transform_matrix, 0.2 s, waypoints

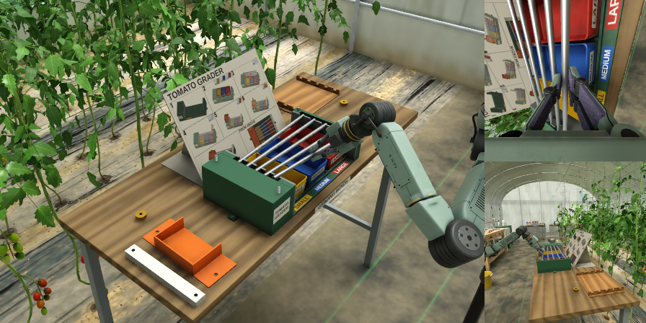R 634 242 112, 65 0 -76, -76 10 -65, 11. Base. Camera 43 1311 957, 51 -62 -59, -77 -63 0
matrix: -0.077 -0.757 0.648 0.634 -0.995 0.100 -0.002 0.242 -0.063 -0.645 -0.761 0.112; gripper: 0.011
base: 0.000 0.000 0.000

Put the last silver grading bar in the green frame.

matrix: -0.076 -0.758 0.648 0.634 -0.995 0.099 -0.001 0.242 -0.063 -0.645 -0.761 0.104; gripper: 0.000
